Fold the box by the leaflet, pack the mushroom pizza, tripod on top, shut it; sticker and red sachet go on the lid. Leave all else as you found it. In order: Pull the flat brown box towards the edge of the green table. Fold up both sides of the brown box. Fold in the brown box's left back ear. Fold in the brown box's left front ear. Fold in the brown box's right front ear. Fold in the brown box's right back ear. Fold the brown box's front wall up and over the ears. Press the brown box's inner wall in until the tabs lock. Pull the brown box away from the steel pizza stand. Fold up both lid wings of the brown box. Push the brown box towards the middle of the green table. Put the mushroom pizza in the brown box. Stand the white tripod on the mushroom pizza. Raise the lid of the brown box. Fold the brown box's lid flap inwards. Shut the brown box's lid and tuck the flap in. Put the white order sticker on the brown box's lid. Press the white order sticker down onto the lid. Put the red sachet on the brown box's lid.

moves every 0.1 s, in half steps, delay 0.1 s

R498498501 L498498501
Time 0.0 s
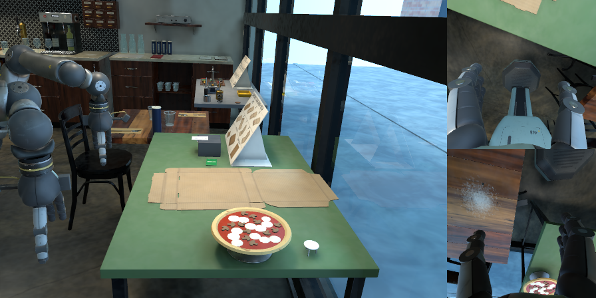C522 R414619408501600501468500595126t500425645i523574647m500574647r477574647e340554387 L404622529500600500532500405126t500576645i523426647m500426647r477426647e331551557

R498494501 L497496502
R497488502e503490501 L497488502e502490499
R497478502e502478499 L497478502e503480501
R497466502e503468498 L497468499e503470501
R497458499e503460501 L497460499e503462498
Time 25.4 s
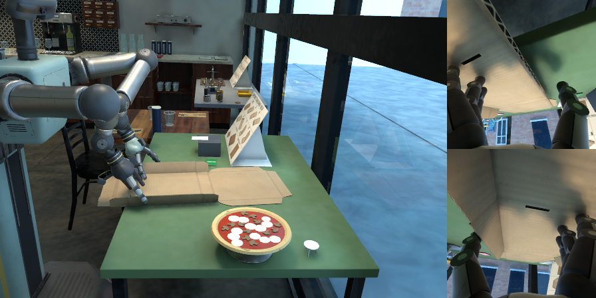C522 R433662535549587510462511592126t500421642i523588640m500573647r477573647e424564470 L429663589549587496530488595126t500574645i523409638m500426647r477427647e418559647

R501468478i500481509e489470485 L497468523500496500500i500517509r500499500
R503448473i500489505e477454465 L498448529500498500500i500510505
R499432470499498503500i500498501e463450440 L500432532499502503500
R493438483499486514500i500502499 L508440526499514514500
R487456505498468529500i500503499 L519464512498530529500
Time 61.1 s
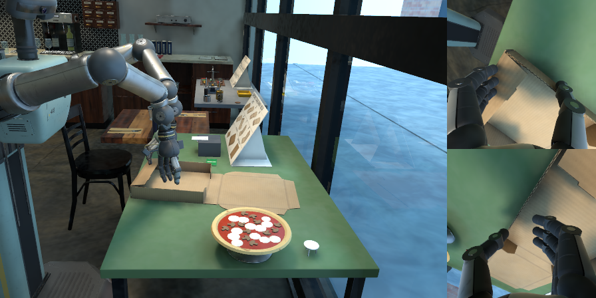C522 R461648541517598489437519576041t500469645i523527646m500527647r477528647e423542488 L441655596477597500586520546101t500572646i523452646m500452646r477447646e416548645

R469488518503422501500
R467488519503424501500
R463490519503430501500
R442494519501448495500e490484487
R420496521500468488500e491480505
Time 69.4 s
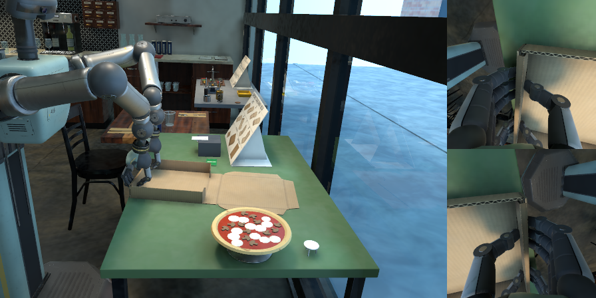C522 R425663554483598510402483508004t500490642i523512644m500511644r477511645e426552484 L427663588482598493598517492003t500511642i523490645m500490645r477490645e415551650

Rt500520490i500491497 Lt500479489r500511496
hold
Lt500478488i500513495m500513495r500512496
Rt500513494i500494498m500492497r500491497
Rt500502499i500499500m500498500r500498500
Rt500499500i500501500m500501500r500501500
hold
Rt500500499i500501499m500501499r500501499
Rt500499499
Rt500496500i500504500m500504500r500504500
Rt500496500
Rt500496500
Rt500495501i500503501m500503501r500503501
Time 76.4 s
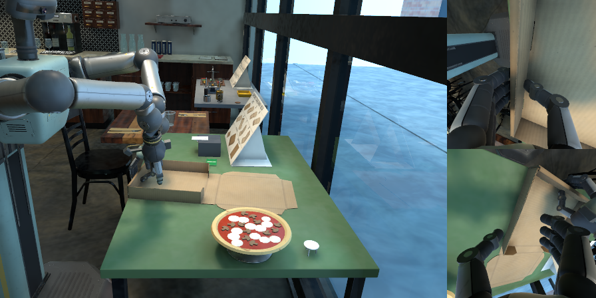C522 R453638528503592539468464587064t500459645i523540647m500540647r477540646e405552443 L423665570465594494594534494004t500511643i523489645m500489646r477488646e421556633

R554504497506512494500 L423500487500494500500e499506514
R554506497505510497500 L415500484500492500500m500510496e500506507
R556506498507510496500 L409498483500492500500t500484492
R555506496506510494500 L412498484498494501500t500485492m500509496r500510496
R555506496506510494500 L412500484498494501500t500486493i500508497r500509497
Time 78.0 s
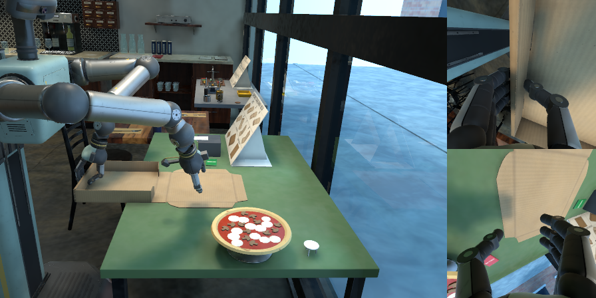C522 R486642525520585548483455587064t500459645i523540647m500540647r477540646e412559449 L375664560467594489594534505005t500512644i523489646m500489646r477488646e423564629

R497496502
hold
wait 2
R497510502503500501500 L498506501501500497500
R495524503507498500500 L498512501500500493500
R495538503512496500500 L497518502500500488500
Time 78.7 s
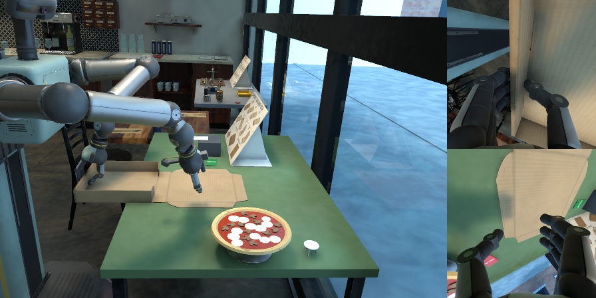C522 R486643526519585549483453587064t500459645i523540647m500540647r477540646e412561448 L375665560468594489594532505005t500512644i523489646m500489646r477488646e423564628

R495546503516496500500 L497522502500500484500
R495548503516496500500 L497524502502500483500
R495544503516496500500 L497526502501498481500
R496536505514496501500 L497526502501500481500
R498526504513496502500 L497524502500500484500
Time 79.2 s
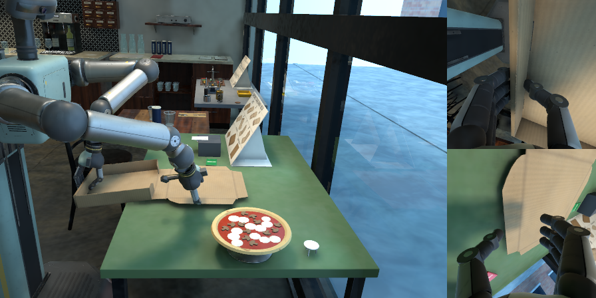C522 R485656526517577562480442579064t500459645i523540647m500540647r477540646e411572446 L375672560483598490598517506005t500512644i523489646m500489646r477488646e424567619

R496514514514496501500 L497516502500500488500
R496504525516496500500
R495498535516496500500 L498500501
R495494540514496501500e510516513 L498498501499500503500
R496494530510498501500e509510511 L498490501500500507500
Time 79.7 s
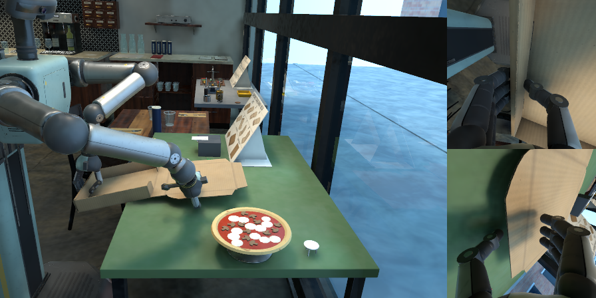C522 R485658532513568572477431569064t500459645i523540647m500540647r477540646e412577447 L375675560490599491599511506005t500512644i523489646m500489646r477488646e424568616

R497496518506498499500e504506507 L498482501499500510500
L498482501499500510500
R498496504500500500500 L498486501499500510500
R497496502
hold
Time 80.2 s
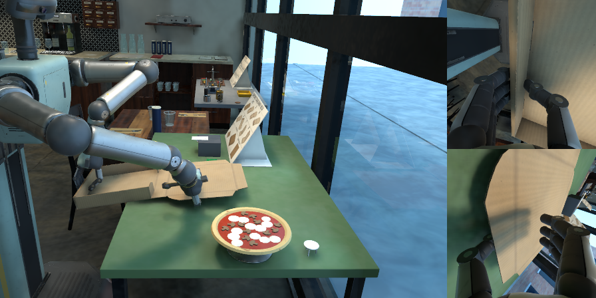C522 R485658535512565575477428566064t500458645i523540647m500540647r477540646e412578448 L375671560482598490598519506005t500512644i523489646m500489646r477489646e424567621

hold
Lt500491496i500505498m500505498r500506498
Lt500497499i500502499m500502499r500502499
Lt500501500i500499500m500499500r500499500
hold
Lt500501500i500499500m500499500r500499500
Lt500501500i500499500
Lt500503500i500497500m500497500r500497500
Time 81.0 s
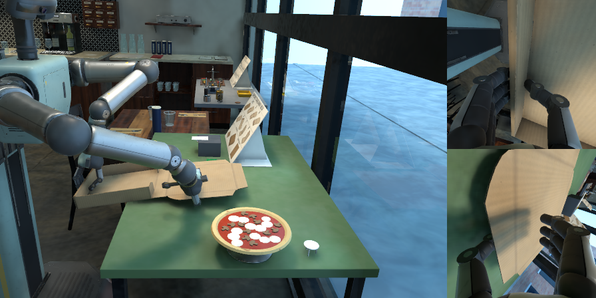C522 R485657535512565575477428566064t500458645i523540647m500540647r477540646e412578448 L375671560482598490598519506009t500514644i523487647m500487647r477486647e424567621

Lt500508500i500494500m500493500r500493500
Lt500512500i500491500m500490500r500491500
Lt500513500i500489500m500489500r500489500
Lt500513500i500488500m500489500r500489500
Lt500513500i500488500m500488500r500488500
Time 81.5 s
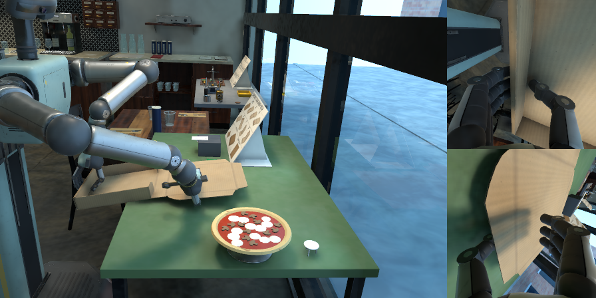C522 R485657535512565575477428566064t500458645i523540647m500540647r477540646e412578448 L375671560481598490598519506031t500525644i523477647m500476647r477476647e424567621

Lt500516500i500488500m500488500r500488500
Lt500518500i500489500m500489500r500489500
Lt500516500
Lt500512500
hold
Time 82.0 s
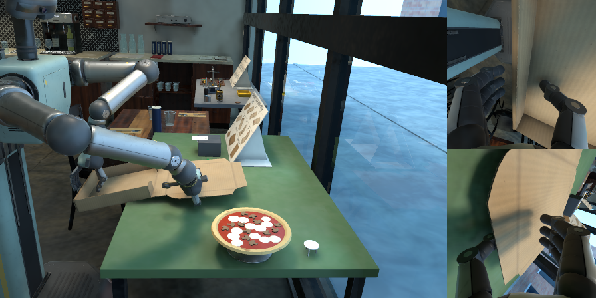C522 R485657535512565575477428566064t500458645i523540647m500540647r477540646e412578448 L375671560482598490598519506066t500545645i523461647m500461647r477461647e424567621

Lt500503500
L498498501t500501500
L497494502499500503500t500499500
L497486502500500507500t500497500
L497470502500500512500t500496500
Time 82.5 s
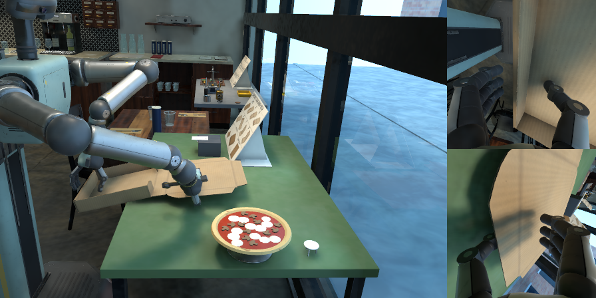C522 R485657535512565575477428566064t500458645i523540647m500540647r477540646e412578448 L375670560480597490598521506071t500549645i523460647m500460647r477460647e424566623

L497454502498500517500t500495500
L498434504499498519500t500495500e493460548
L505420509501494518500e487448549
L528422521503486512500t500497500e480448565
L554432534503476505500
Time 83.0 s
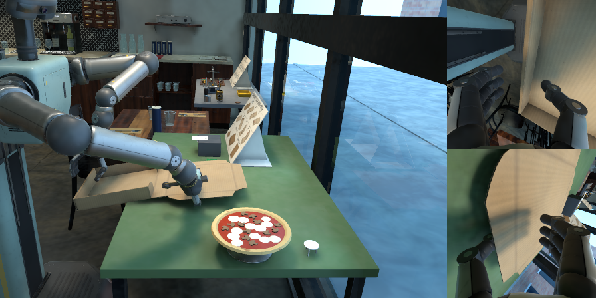C522 R485657535512565575477428566064t500458645i523540647m500540647r477540646e412578448 L376654561466593489593535509065t500543645i523460647m500460647r477460647e420555635

L577448546504466500500
L591460554505458497500
L600466558507456496500
L600468558509456495500e461474561
L597468557509456495500
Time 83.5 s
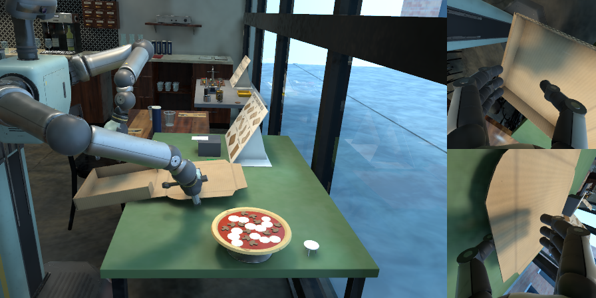C522 R485657535512565575477428566064t500458645i523540647m500540647r477540646e412578448 L400642574472594482584533543064t500542645i523460647m500460647r477460647e410547658

L600466558509456495500
L601474555504456495500
L603484551499456494500
L602502545493458492500e483514531
L606514540488458491500e484522532
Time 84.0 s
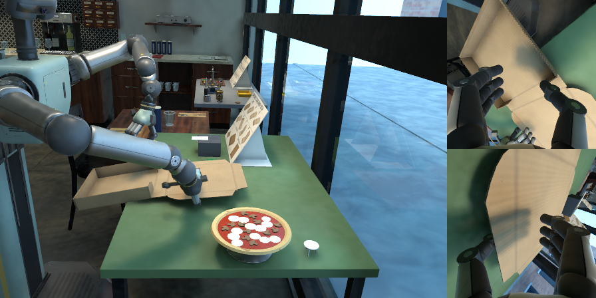C522 R485657535512565575477428566064t500458645i523540647m500540647r477540646e412578447 L429635589485596475560529575064t500542645i523460647m500460647r477460647e402547670

L607520538483458491500
L607524538481456490500
L608526535481456488500
L607526533481458488500
L601524532480460489500e499538510
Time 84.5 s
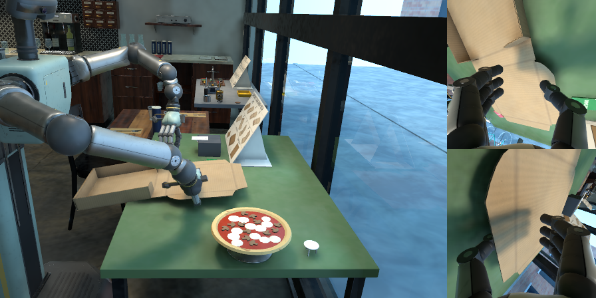C522 R485657535512565575477428566064t500458645i523540647m500540647r477540646e412578447 L459642599507591458529538588064t500542645i523460647m500460647r477460647e399559677

L593522530482462489500
L572516521486470492500
L545510511492480493500
L520502502
L502498499499498498500
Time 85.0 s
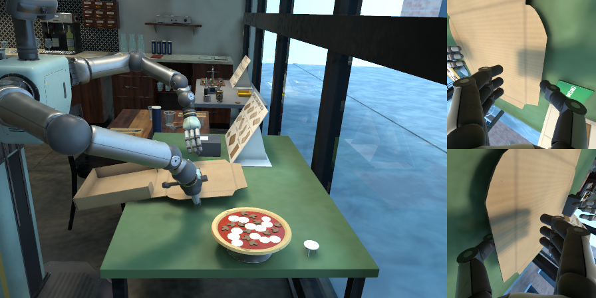C522 R485657535512565575477428566064t500458645i523540647m500540647r477540646e412578447 L480647606525584452507548587064t500542645i523460647m500460647r477460647e400565678

hold
hold
hold
hold
L497514502495500499500
L494530506487502498500
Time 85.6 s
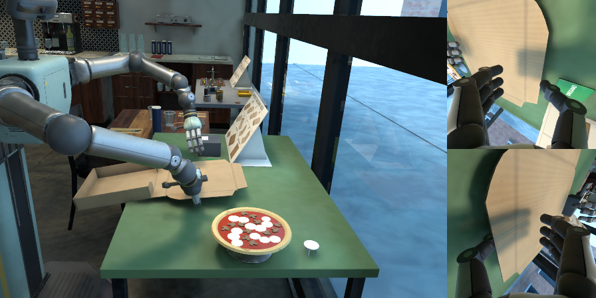C522 R485657535512565575477428566064t500458645i523540647m500540647r477540646e412578447 L480647605526583451507549587064t500542645i523460647m500460647r477460647e399566679

L493544511483504498500
L493550508478506499500
L495542496476506498500
L498524480477506497500
R498498501499500498500 L499508466480504498500
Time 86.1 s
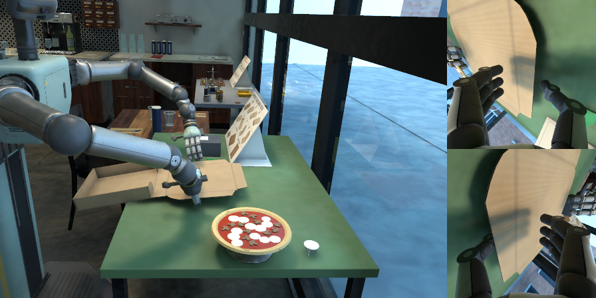C522 R485657536512565575477428566064t500458645i523540647m500540647r477540646e412578447 L479658605524573436512564576064t500542645i523460647m500460647r477460647e396578681

R497500502495502496500 L499500462489502497500
R493504511485504490500 L496502465505498493500
R492508518473508485500 L496504472523494487500e514484488
R493508520465512483500 L498504480536488486500e523474480
R495508519460516482500 L498506485541484488500e531470470
